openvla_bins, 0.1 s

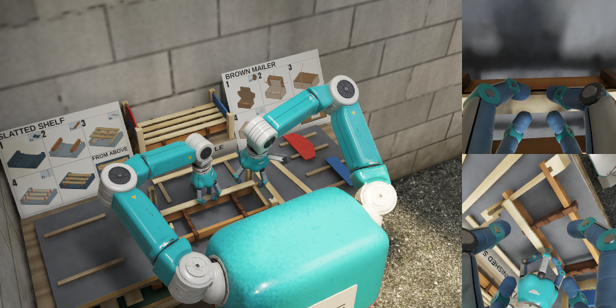R 60 56 1514, -8 51 85, -81 46 -36, 75, tips 0 -44 123, 44 0 123, 0 44 123, -44 0 123. L -79 138 1654, 8 74 67, 34 -65 68, 26, tips 0 19 121, 21 0 122, 0 -20 122, -20 0 122. Base. Camera 1293, -2 -75 -66

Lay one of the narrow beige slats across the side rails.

128 128 128 128 128 128 151 128 128 128 128 128 128 128 128 128 128 128 128 128 128 128 128 128 128 21 128 133 130 135 128 131 128 121 131 121 128 131 128 128 128
